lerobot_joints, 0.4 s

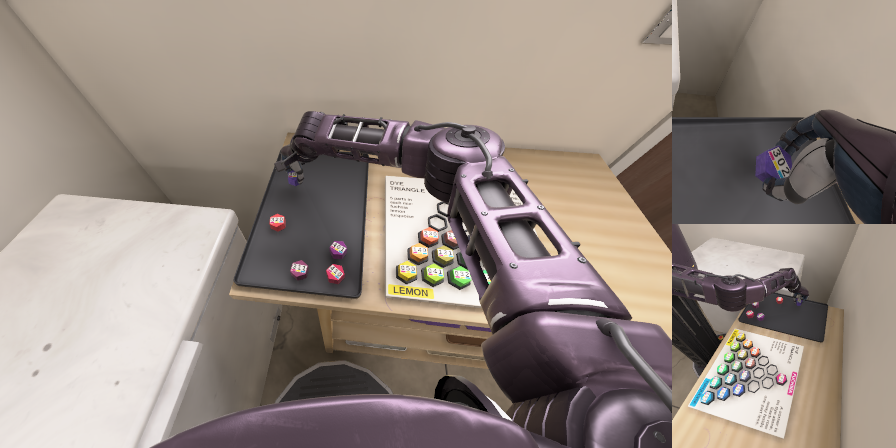R joints 84 12 -99 69 65 -47 39, 616 61 918, 0 0 -100, 87 50 0, 31, tips 13 17 104, 20 61 105, 6 61 105, -8 33 51, -18 33 46. Torso joints 676. Base. Camera 124 -6 1386, 57 -5 -82, -8 -100 0
{"j1.pos": 83.8, "j2.pos": 12.1, "j3.pos": -98.6, "j4.pos": 69.2, "j5.pos": 64.8, "j6.pos": -47.3, "j7.pos": 38.9, "grip.pos": 38, "thumb_x.pos": 12.7, "thumb_y.pos": 17.4, "thumb_z.pos": 104.4, "index_x.pos": 19.8, "index_y.pos": 60.8, "index_z.pos": 105.0, "middle_x.pos": 5.7, "middle_y.pos": 60.7, "middle_z.pos": 105.1, "ring_x.pos": -8.4, "ring_y.pos": 33.4, "ring_z.pos": 50.6, "little_x.pos": -17.7, "little_y.pos": 33.0, "little_z.pos": 45.9, "t1.pos": 675.7, "forward.pos": 0.0, "left.pos": 0.0, "turn_left.pos": 0.0}

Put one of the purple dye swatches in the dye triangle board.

{"j1.pos": 84.8, "j2.pos": 32.1, "j3.pos": -98.4, "j4.pos": 91.2, "j5.pos": 60.1, "j6.pos": -49.3, "j7.pos": 43.8, "grip.pos": 20, "thumb_x.pos": 13.7, "thumb_y.pos": 30.9, "thumb_z.pos": 101.2, "index_x.pos": 19.3, "index_y.pos": 54.1, "index_z.pos": 103.5, "middle_x.pos": 4.7, "middle_y.pos": 54.7, "middle_z.pos": 103.1, "ring_x.pos": -8.5, "ring_y.pos": 33.5, "ring_z.pos": 49.5, "little_x.pos": -17.5, "little_y.pos": 32.9, "little_z.pos": 44.8, "t1.pos": 676.1, "forward.pos": 0.0, "left.pos": 0.0, "turn_left.pos": 0.0}
